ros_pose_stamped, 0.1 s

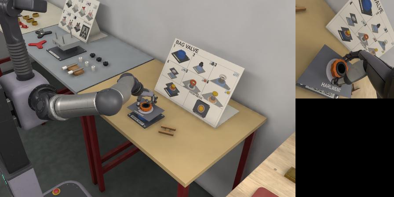R 486 -223 920, 0 0 -100, 98 -19 0, 66, tips 12 0 105, 20 78 105, 5 78 105, -8 33 55. Base. Camera -224 -1060 1766, 53 61 -59, 75 -66 -1
pose: {position: {x: 0.4858, y: -0.2226, z: 0.9202}, orientation: {x: 0.771, y: 0.637, z: 0.002, w: 0.001}}
gripper: {position: 0.0657}
thumb: {thumb_x: 0.0123, thumb_y: 0.0000, thumb_z: 0.1045}
index: {index_x: 0.0200, index_y: 0.0784, index_z: 0.1053}
middle: {middle_x: 0.0049, middle_y: 0.0782, middle_z: 0.1053}
ring: {ring_x: -0.0082, ring_y: 0.0335, ring_z: 0.0553}
base: {forward: 0.0000, left: 0.0000, turn_left: 0.000}

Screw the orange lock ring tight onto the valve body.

pose: {position: {x: 0.4855, y: -0.2227, z: 0.9198}, orientation: {x: 0.775, y: 0.632, z: 0.002, w: 0.000}}
gripper: {position: 0.0567}
thumb: {thumb_x: 0.0123, thumb_y: 0.0050, thumb_z: 0.1045}
index: {index_x: 0.0200, index_y: 0.0734, index_z: 0.1053}
middle: {middle_x: 0.0049, middle_y: 0.0732, middle_z: 0.1053}
ring: {ring_x: -0.0082, ring_y: 0.0335, ring_z: 0.0554}
base: {forward: 0.0000, left: 0.0001, turn_left: 0.000}
